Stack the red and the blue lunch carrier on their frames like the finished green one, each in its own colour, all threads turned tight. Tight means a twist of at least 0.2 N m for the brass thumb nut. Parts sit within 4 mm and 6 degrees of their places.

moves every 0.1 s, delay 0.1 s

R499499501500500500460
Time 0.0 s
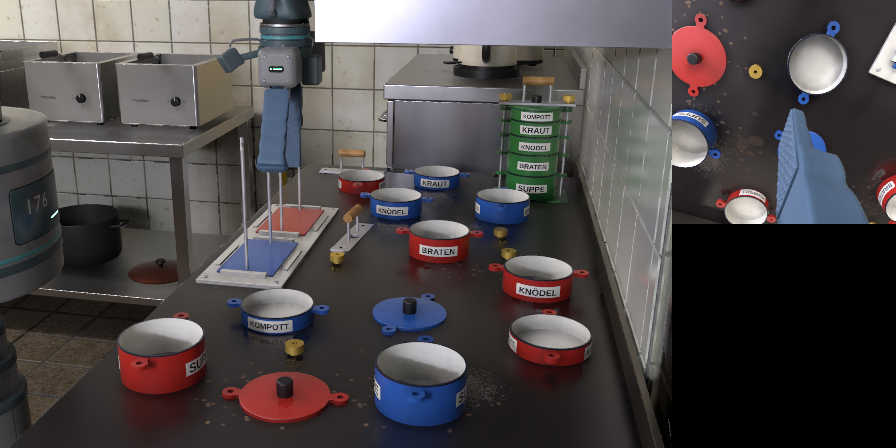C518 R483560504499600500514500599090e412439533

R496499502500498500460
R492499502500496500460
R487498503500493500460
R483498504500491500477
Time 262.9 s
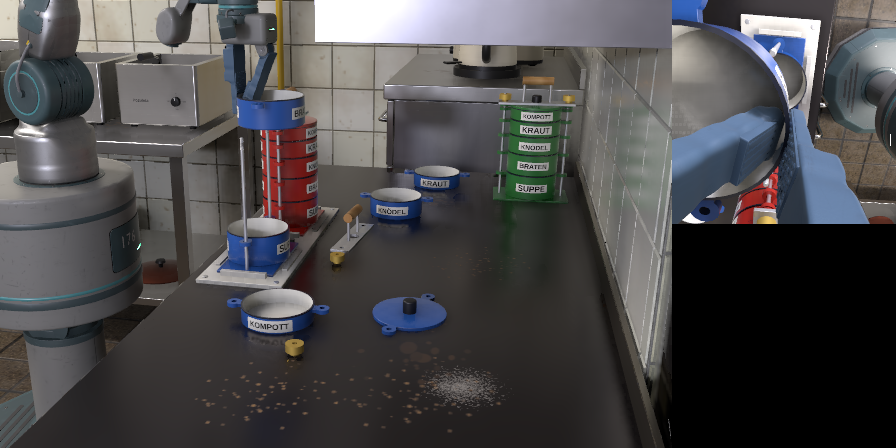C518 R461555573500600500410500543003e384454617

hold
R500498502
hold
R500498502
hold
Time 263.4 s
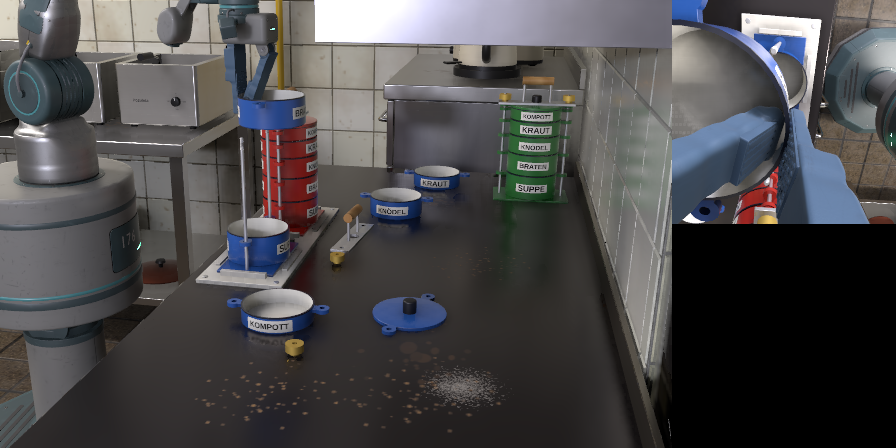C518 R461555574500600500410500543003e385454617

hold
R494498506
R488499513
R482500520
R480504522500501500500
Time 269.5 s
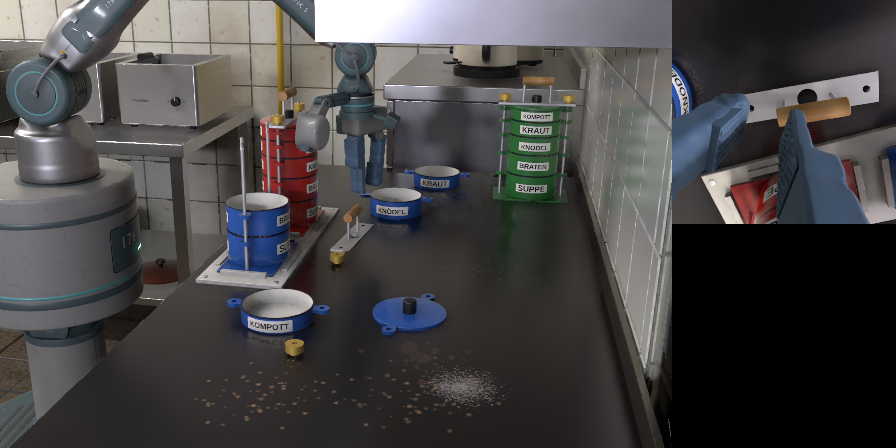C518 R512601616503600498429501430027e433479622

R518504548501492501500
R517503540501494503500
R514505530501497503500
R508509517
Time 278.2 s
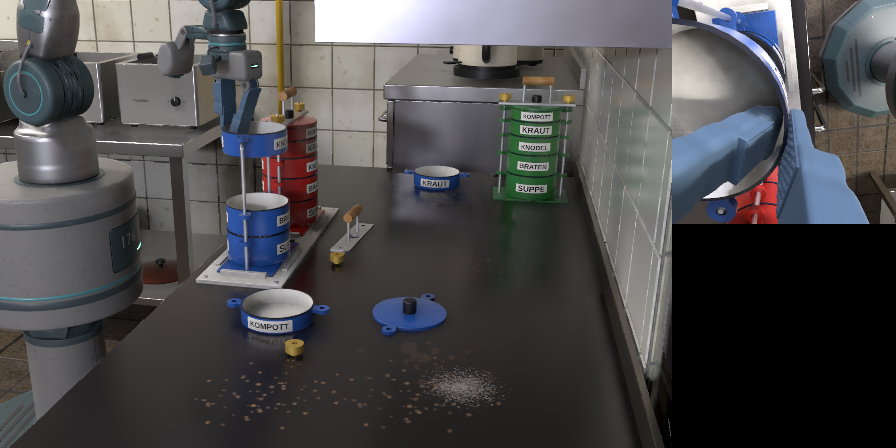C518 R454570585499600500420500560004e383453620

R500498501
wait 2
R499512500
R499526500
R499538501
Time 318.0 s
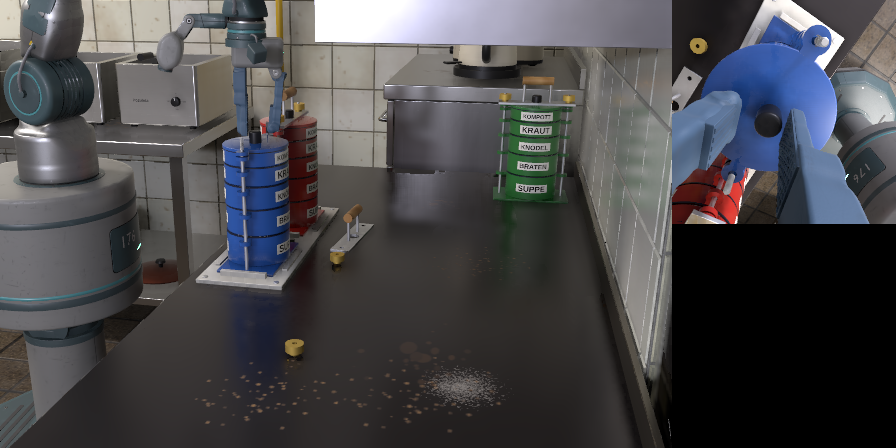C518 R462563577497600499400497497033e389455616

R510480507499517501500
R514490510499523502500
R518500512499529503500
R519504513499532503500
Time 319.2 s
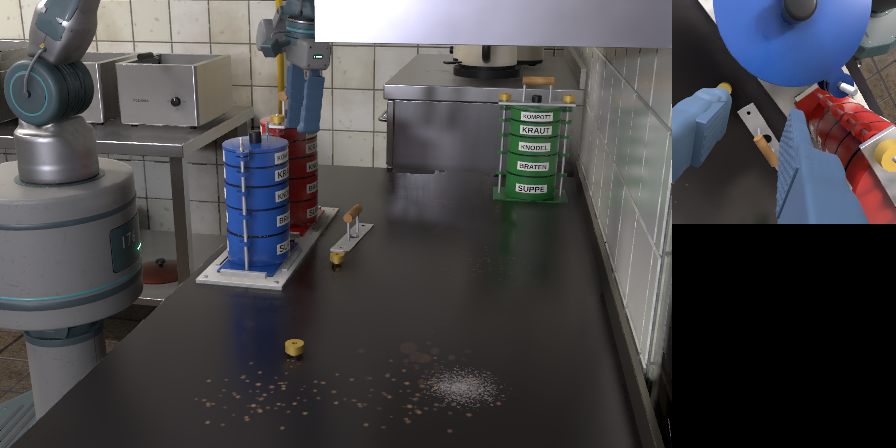C518 R483565590489599506463490592040e407462614

R513512513502533500500
R511512513501533500500
R509512512501533500500
R510511512501533499500
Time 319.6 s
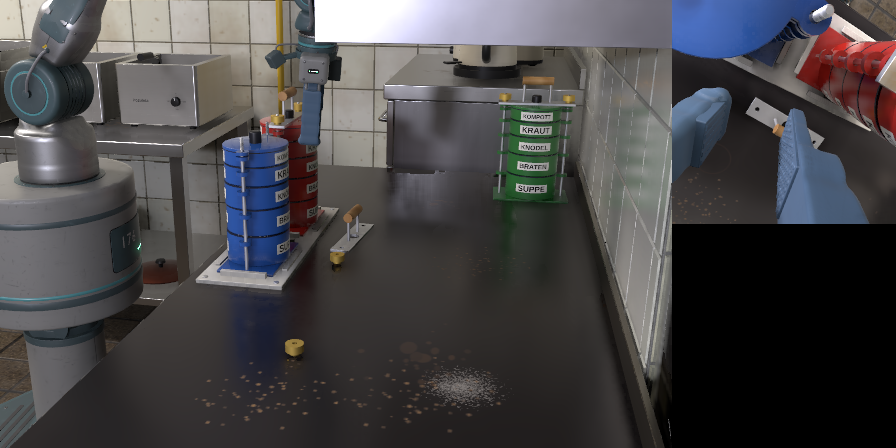C518 R488571595492599513510488599040e412465613

R510512511502533499500
R510512510502533500500
R511512510502533500500
R512511510502532500500
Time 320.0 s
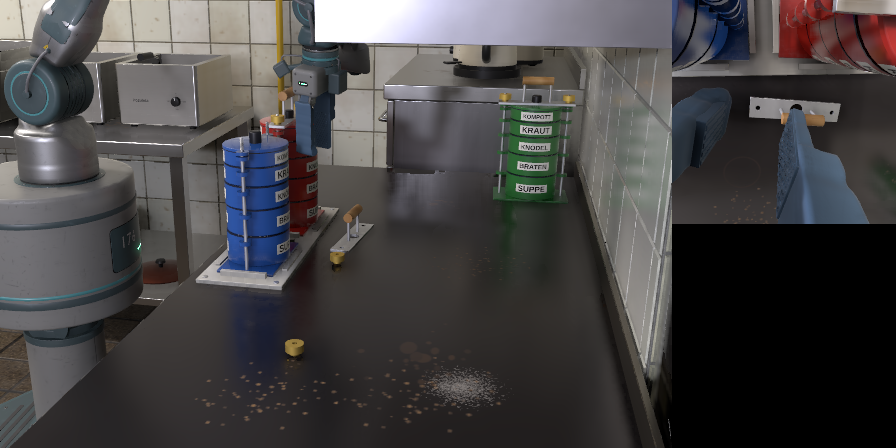C518 R493576599499599517554487583040e414466613

R512511509502532500500
R513511509502533500500
R514512509502533500500
R514512509502533500500
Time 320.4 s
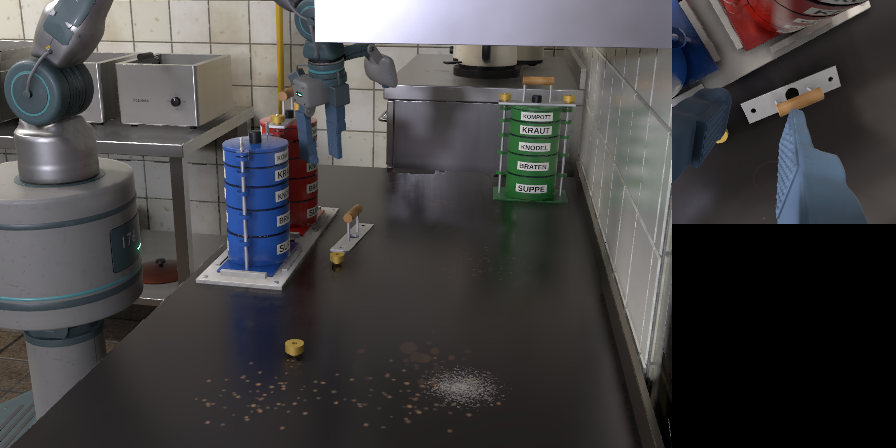C518 R498581602506598518583485554040e416467613

R515512508502533499500
R515512508502533499500
R516514508502533499500
R515517508502532499500
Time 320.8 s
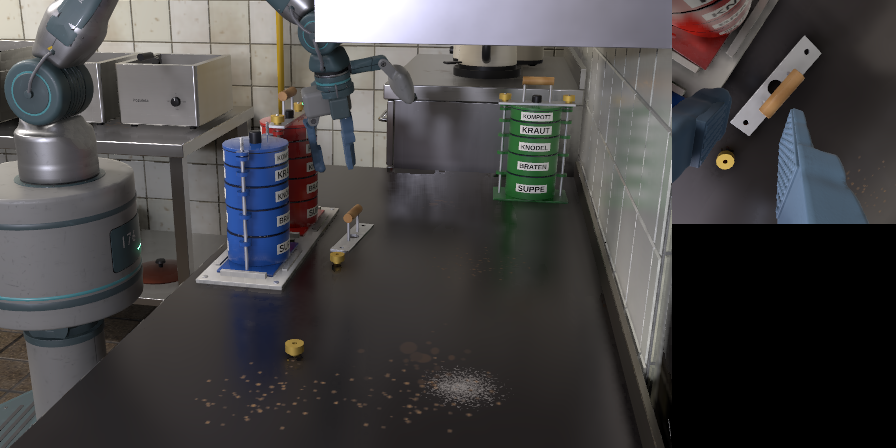C518 R505587606515598515599484504040e419469615

R512523506501527499500
R509528505501521499500
R505527503501512499500
R501520501
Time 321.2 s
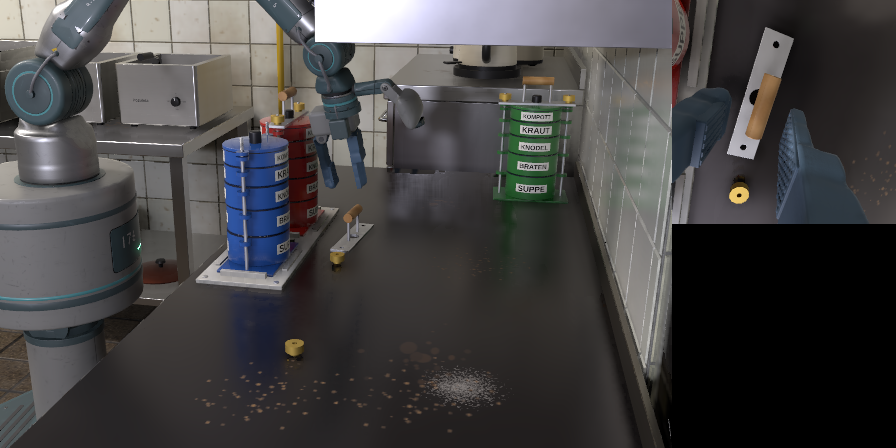C518 R510597608520597511594484469040e425473616

R499510500
hold
hold
hold
R500507500
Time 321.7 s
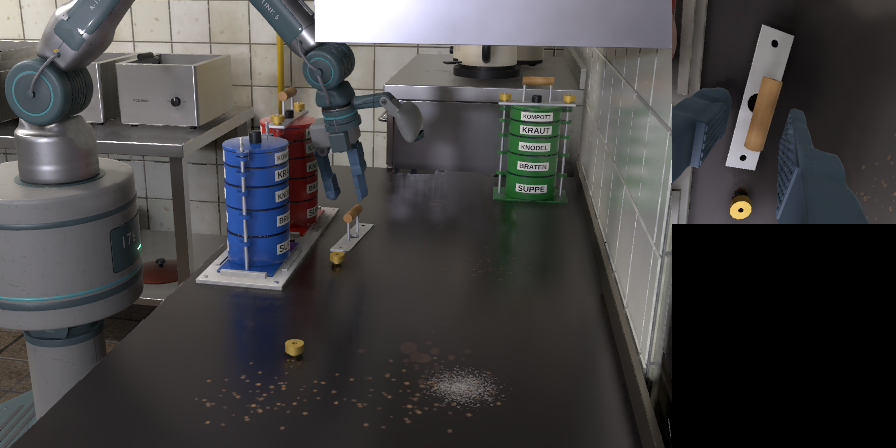C518 R510602608521597511593483468040e427475616

R502514501
R503519500
R502517500
R499515500
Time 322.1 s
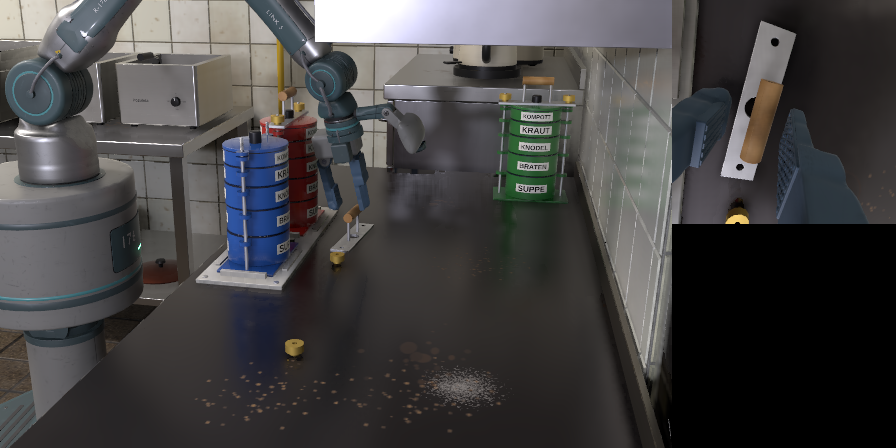C518 R511608608521597511593483468040e430478615

R497512501
R496510501
R496508501
R498504501
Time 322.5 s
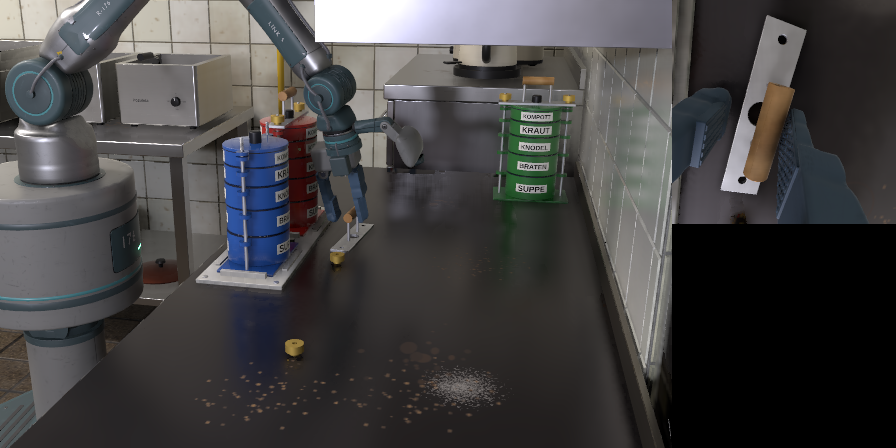C518 R511613608521597511593483468040e433480615

R499501501
hold
R499499500500500500460
hold
hold
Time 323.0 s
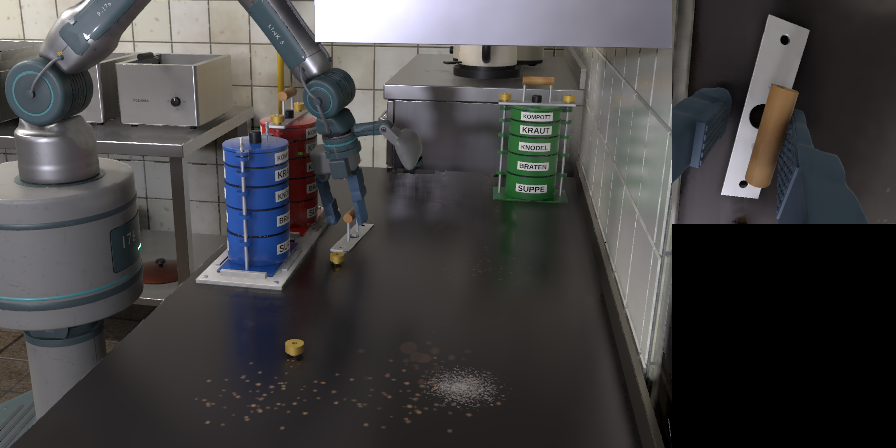C518 R510614608521597511593483468040e434481615

hold
hold
hold
hold
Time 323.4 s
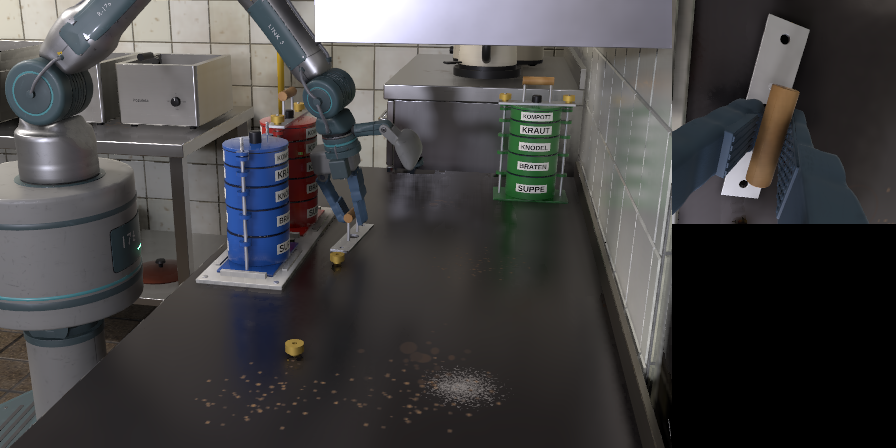C518 R510614608521597511593483468016e434481615

hold
R499491501
R499482499
R499474493500500499500
R500473484500499498500
R500473471500498497500
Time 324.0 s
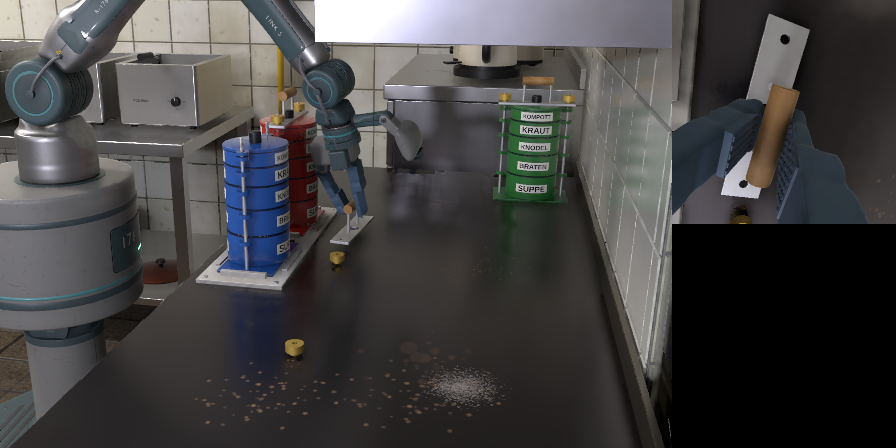C518 R510609607522597511593483468016e431478615

R500473459501497497500
R499474452501497496500
R499476450501497495500
R496478450501497494500
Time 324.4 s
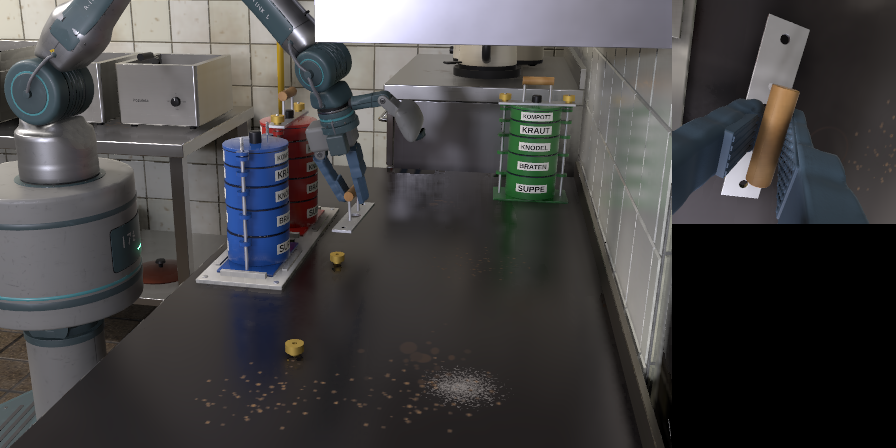C518 R510598592525596513593479471016e425475608

R494479449501497494500
R487481450501498494500
R481483452500498493500
R474485455500498491500
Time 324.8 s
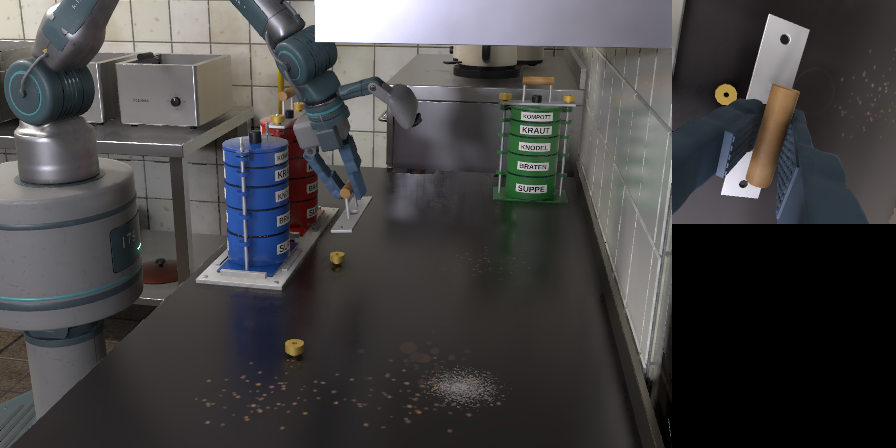C518 R507590572533593516593472475016e419473598

R468486459500499491500
R463486465500500491500
R461483472499500490500
R464477482498501491500
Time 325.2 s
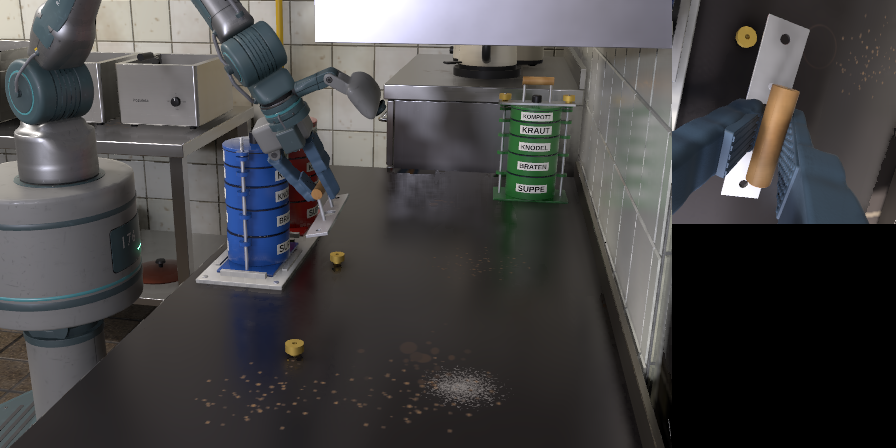C518 R495585554544588517588460476016e408469591

R471469492498502492500
R483459504498503494500
R493452512498504496500
R499450522498504499500
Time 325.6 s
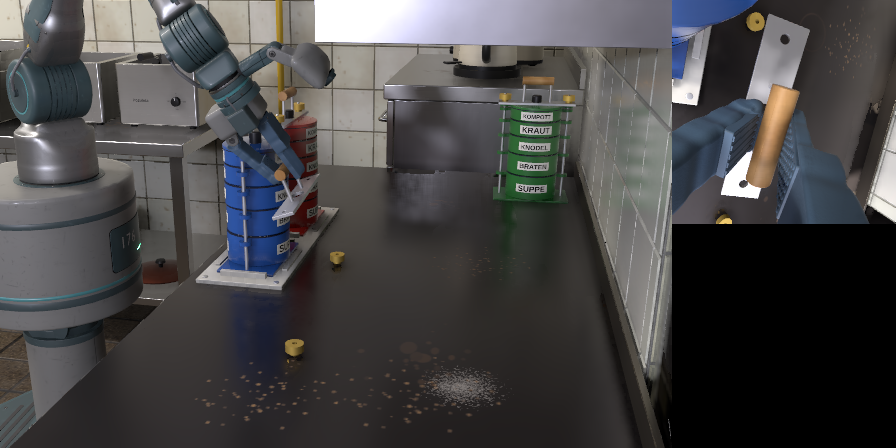C518 R483573550555582513582449475016e395462596

R501453529498503502500
R496461536499501507500
R489470543500499512500
R483479548501497515500
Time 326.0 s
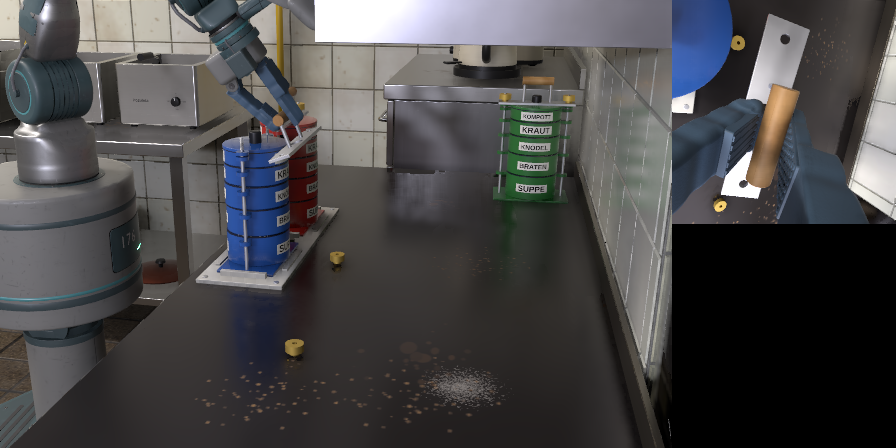C518 R483555561553584509583451472016e385455610

R482485549501496517500
R485492544501496517500
R490496537501496515500
R494499526501497511500
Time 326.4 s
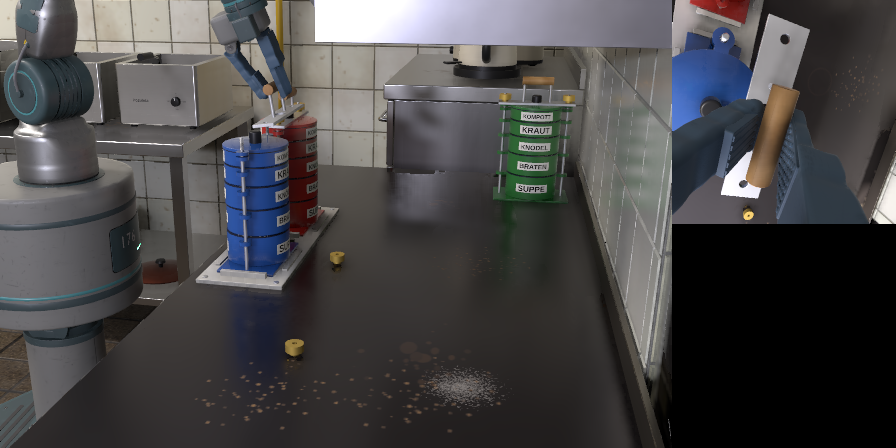C518 R477548579533594511592471476016e380452618

R497500517501498508500
R498500508
hold
hold
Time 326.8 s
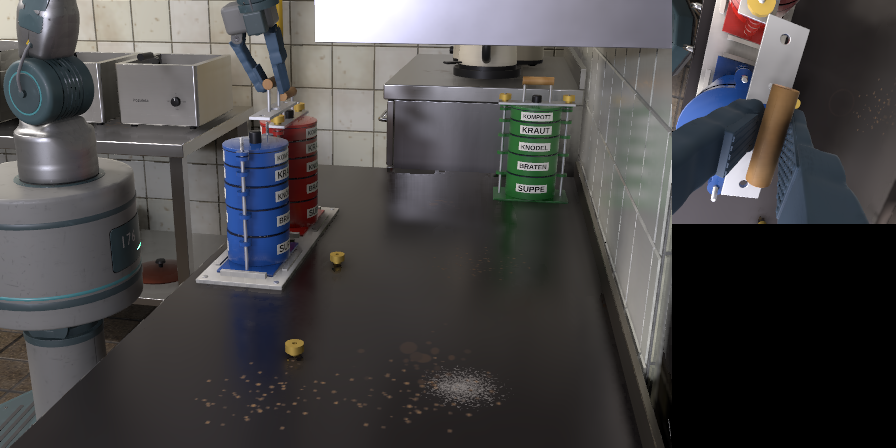C518 R476548587521597512596482478016e383453619

hold
R495499495
R490499489
R484500482501500500500
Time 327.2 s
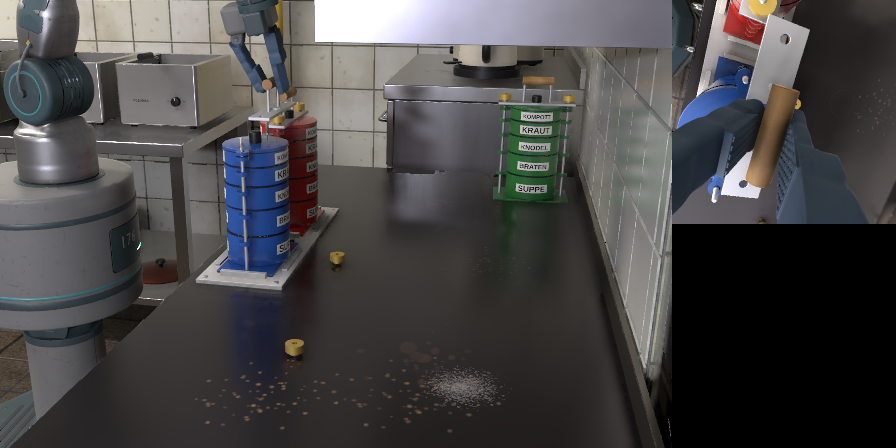C518 R475549586521597512596482478016e382453619

R482501479
R485506482
R490509489
R495511496
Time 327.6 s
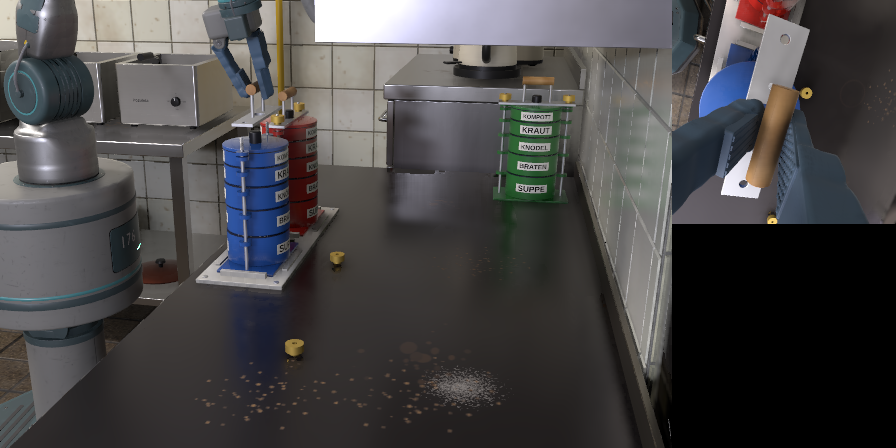C518 R469550579521597514596482478016e381453617

R498509499
R499507501
R499506501
R499504501
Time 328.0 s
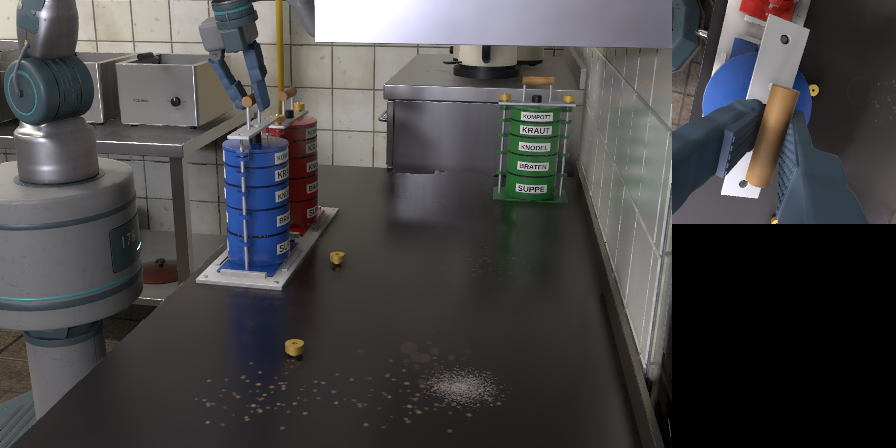C518 R468554577521597513596483478016e382453616

hold
hold
hold
R499504501
R499509501
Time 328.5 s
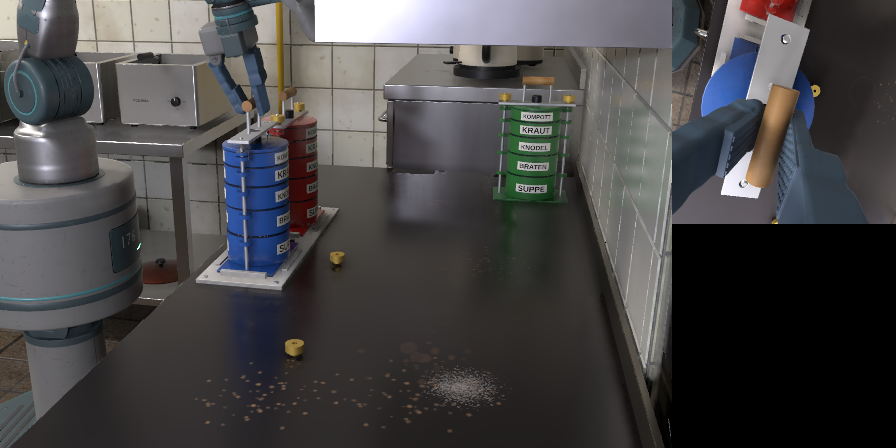C518 R468556577521597514596483478016e382453616

R499510501
R499507501
hold
R499500501
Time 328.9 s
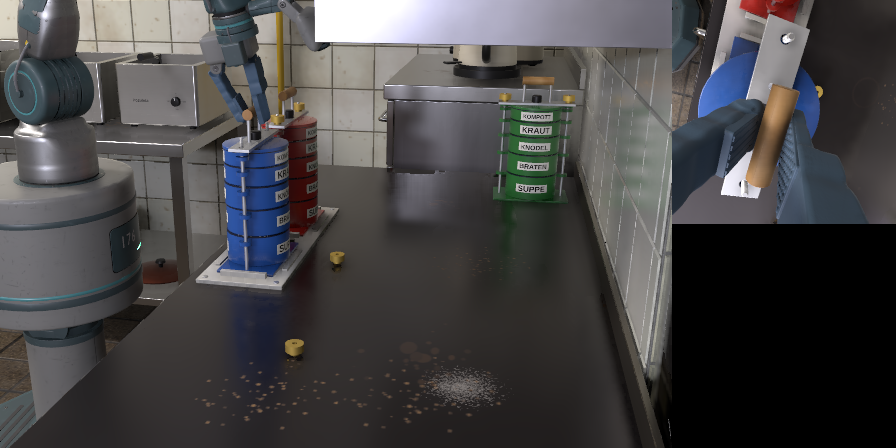C518 R468560577521597514596483478016e384454615

hold
hold
R499500501500500500516
hold
hold
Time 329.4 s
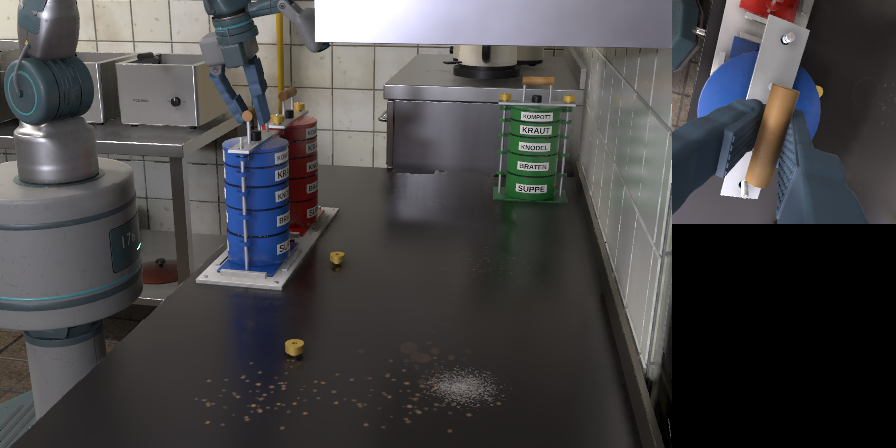C518 R468560577521597513596482478022e384454615

hold
hold
hold
R500491501
R500483500500500500513
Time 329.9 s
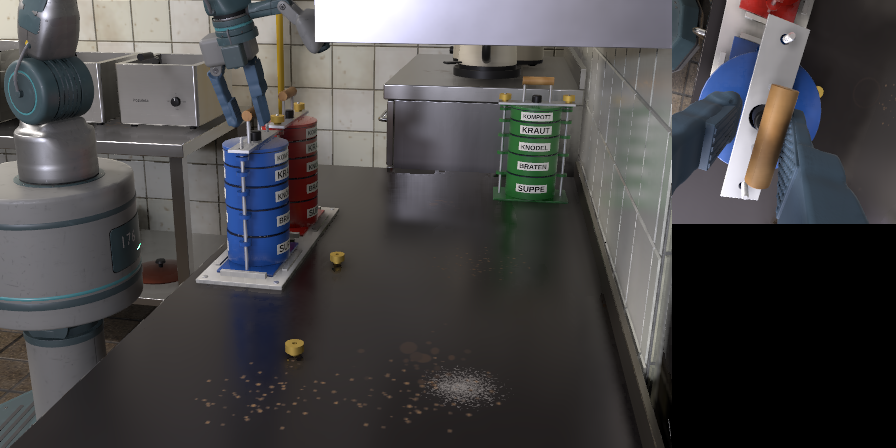C518 R468560578521597514596483478032e384454615

R498475500
R496473498
R496478489499498499500
R498488477498495498500
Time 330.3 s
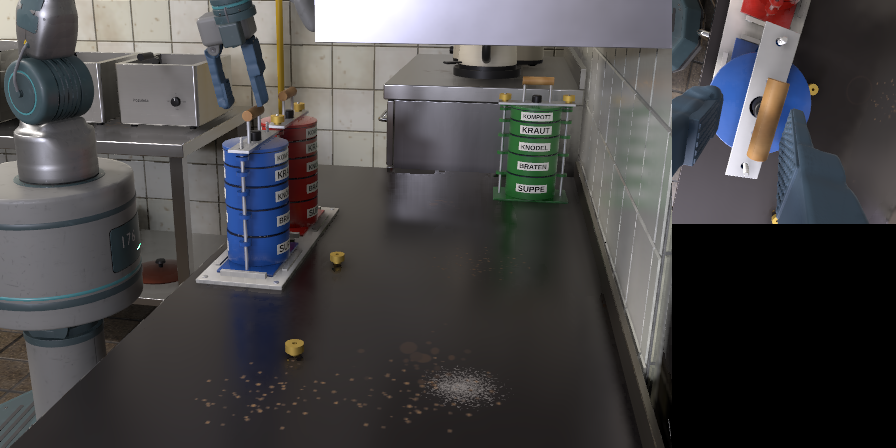C518 R467551577521597513596482478045e381453617

R499503464498492498500
R499515458497490499500
R498528458497489499500
R500535463497488499500
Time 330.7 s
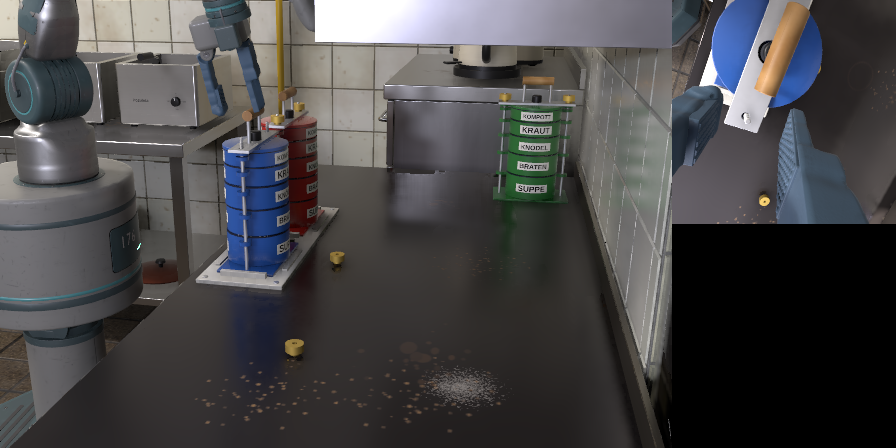C518 R467553562521597513598480491045e384454611

R506540470496488500500
R514541478496488500500
R525538491496488501500
R535532501496489502500
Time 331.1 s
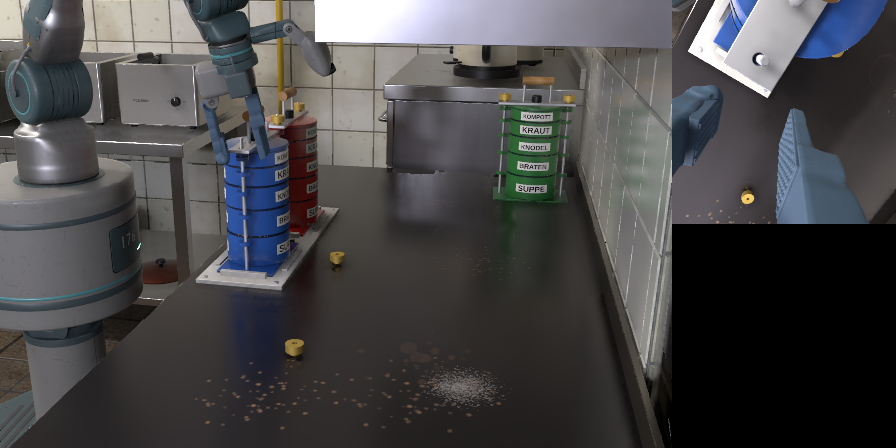C518 R470570550519597513598480509045e395460599

R541526513496489503500
R540524521496490502500
R537524529496491501500
R532526533495491501500
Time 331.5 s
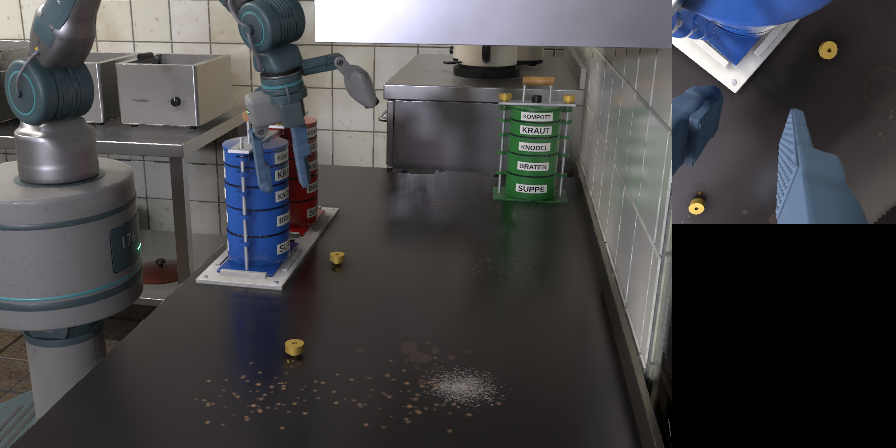C518 R485580554514598511596484523045e409469595

R528528535495491502500
R525531535495491503500
R522534534495490504500
R518536533495488505500
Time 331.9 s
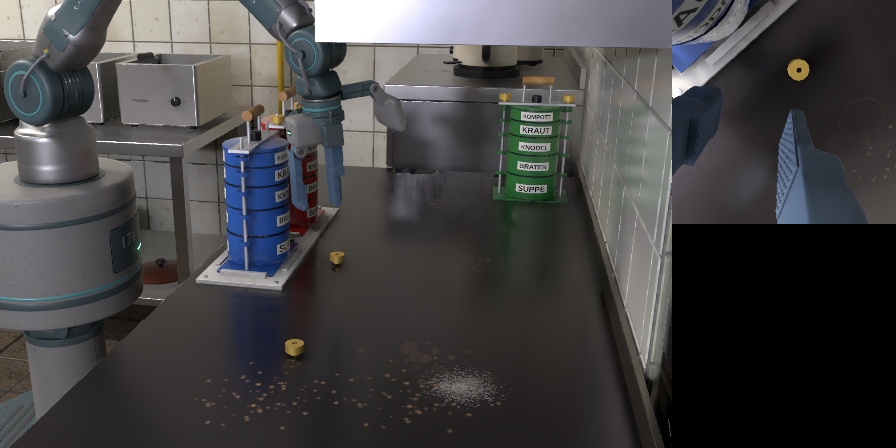C518 R499594569508600505592491538045e421475599

R512536527496489505500
R507534520496491505500
R503527511
R501519505499498501500
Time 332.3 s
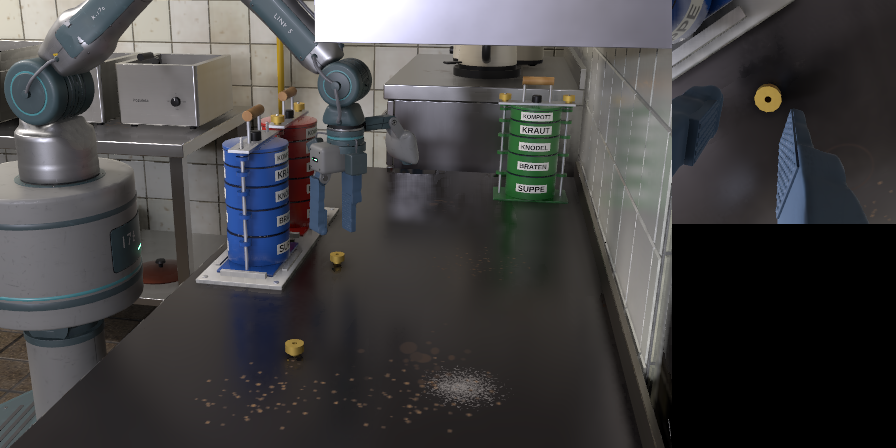C518 R504609579499600500586501551045e433484603

R499509500
hold
hold
hold
R499507500
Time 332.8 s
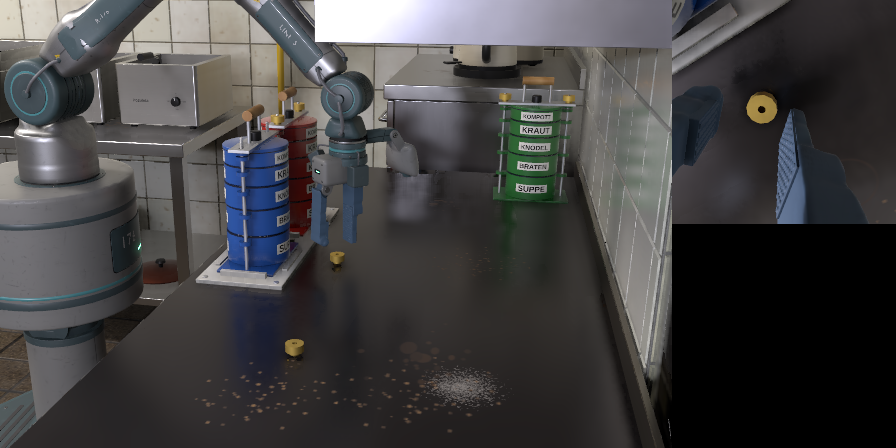C518 R504613579499600500586501552045e436487604

R499515500500501500500
R498518500
R497515499
R495511498
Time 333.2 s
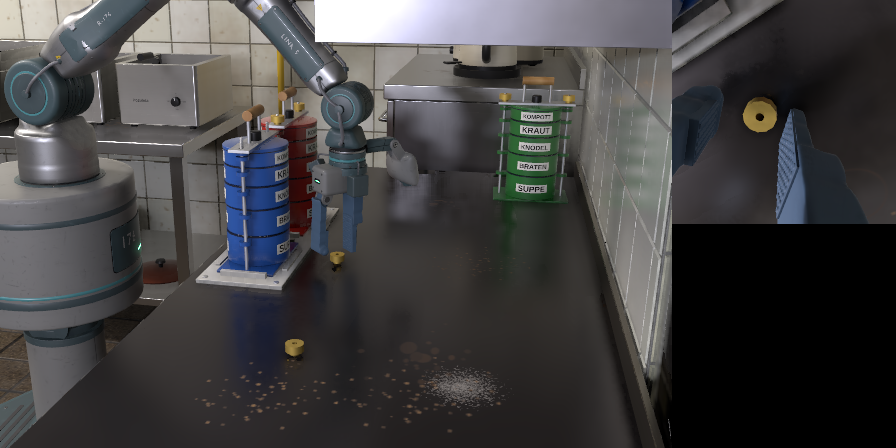C518 R504618579499600500586501551045e438489603

R494507498
R496503499
hold
hold
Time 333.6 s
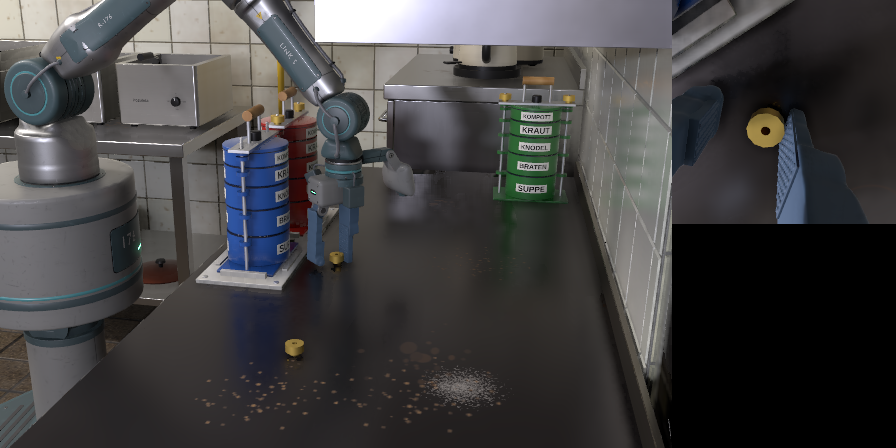C518 R502622578499600500586501551045e439491602

R499498501500500500460
R499499501500500500460
R499499501500500499460
R500499500500500499460
R499499500500500500475
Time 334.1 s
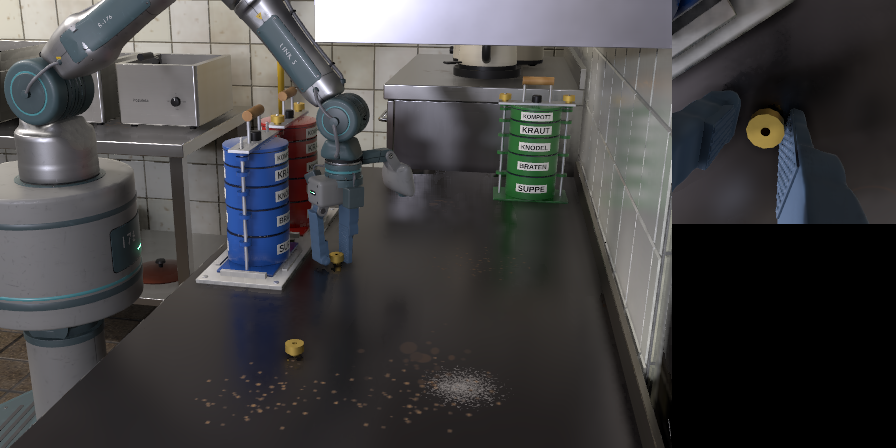C518 R502622578499600500586501551025e439491602

hold
hold
hold
R499490501
R499481502
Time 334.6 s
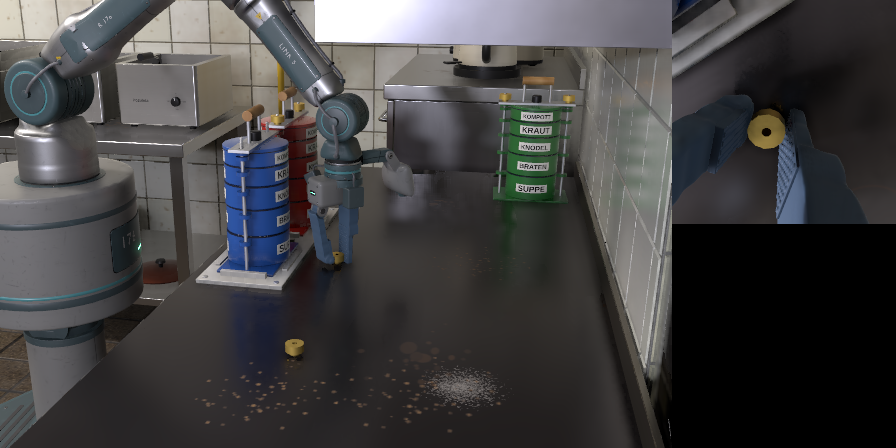C518 R502622578499600500586501551024e439491602

R499468506499499499500
R497460511498498499500
R495453517497496499500
R492450520497495499500
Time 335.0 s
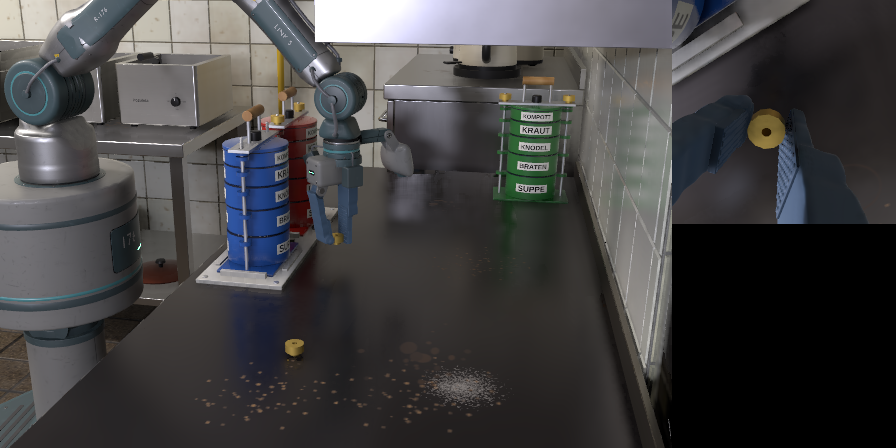C518 R501612580500600499585501552024e434484605

R489449522497494499500
R486448520497494499500
R483449517498494499500
R480449514499495499500
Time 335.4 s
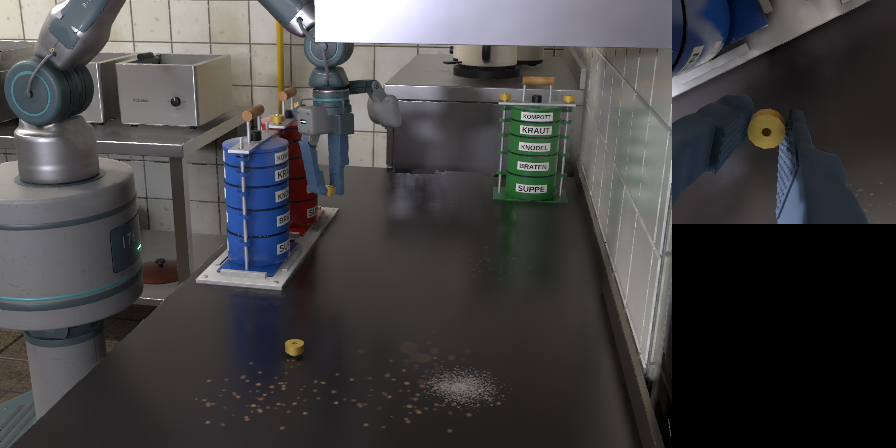C518 R498591588503600494581502559024e421471613

R476450512500496500500
R473452510501497501500
R472458507503499503500
R473465504504501503500
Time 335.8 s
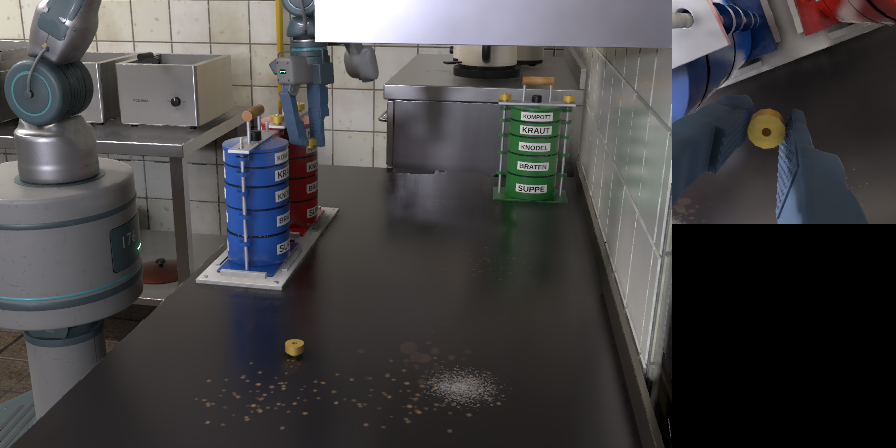C518 R489571593504600493577501564024e405460618

R477475502505502503500
R483482501504502503500
R491490500
R497496500501501501500
